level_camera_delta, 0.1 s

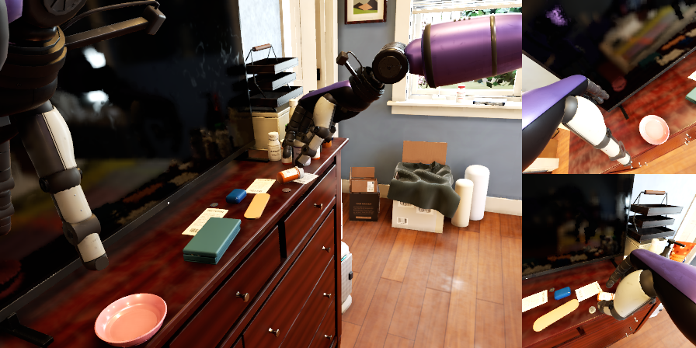R 64 367 1039, -51 84 -21, -41 -2 91, 26, tips 26 45 218, 27 119 219, 11 77 131, -17 71 115, -37 68 104. L -303 243 445, 0 100 0, 89 0 -46, 168, tips 26 19 216, 37 -182 218, 7 -183 219, -22 -184 213, -49 -181 180. Camera 452, -3 37 93, 100 8 0

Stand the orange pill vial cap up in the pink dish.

R526497507506492491506t500496500i500504500m500500500r500500500l501500500 L500500500500500500500
